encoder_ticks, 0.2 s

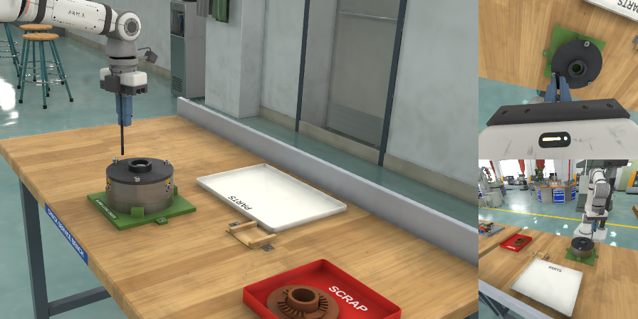R joints -17 11 94 0 76 -8, 516 137 204, -1 -1 -100, 42 -91 1, 5. Torso joints 347. Camera 98 -1075 580, 49 80 -35, 86 -51 4
1856,2170,3115,2043,2914,1962,5,347

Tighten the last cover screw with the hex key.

1841,2155,3140,2043,2909,1999,0,347
